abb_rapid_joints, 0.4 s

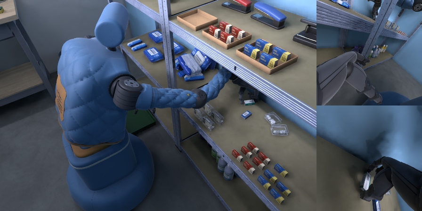R joints 90 15 -54 49 5 -87 51, 827 -324 518, -18 -39 -90, 84 -54 7, 41, tips 16 7 124, 27 85 125, 6 44 75, -13 40 67. L joints -2 28 -17 113 78 -47 -8, 348 82 379, -40 -75 -53, -91 40 11, 96, tips 17 13 122, 29 -106 123, 6 -107 125, -18 -107 121. Torso joints 10. Camera 39 -944 1421, 27 68 -69, 87 -47 -12
T_ROB_R: MoveAbsJ [89.7,14.7,-54.3,48.7,4.7,-86.9,51.0], vmax, fine, tool0;
T_ROB_R: g_MoveTo 40.6;
T_ROB_R: Set_thumb [16.0,7.2,123.7];
T_ROB_R: Set_index [27.0,84.7,125.3];
T_ROB_R: Set_middle [5.6,43.8,75.1];
T_ROB_R: Set_ring [-13.1,40.2,66.8];
T_ROB_L: MoveAbsJ [-2.3,27.9,-16.9,113.2,77.9,-47.3,-8.3], vmax, fine, tool0;
T_ROB_L: g_MoveTo 96.0;
T_ROB_L: Set_thumb [16.8,12.6,122.0];
T_ROB_L: Set_index [29.1,-105.9,123.5];
T_ROB_L: Set_middle [5.6,-106.9,124.6];
T_ROB_L: Set_ring [-18.0,-107.0,121.0];
Set_torso [10.2];

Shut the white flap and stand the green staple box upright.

T_ROB_R: MoveAbsJ [89.4,14.9,-54.4,48.9,4.6,-86.7,51.3], vmax, fine, tool0;
T_ROB_R: g_MoveTo 36.6;
T_ROB_R: Set_thumb [16.6,7.0,123.5];
T_ROB_R: Set_index [25.6,75.3,124.8];
T_ROB_R: Set_middle [5.6,43.8,75.2];
T_ROB_R: Set_ring [-13.1,40.3,67.3];
T_ROB_L: MoveAbsJ [-2.3,27.9,-16.9,113.2,77.9,-47.3,-8.2], vmax, fine, tool0;
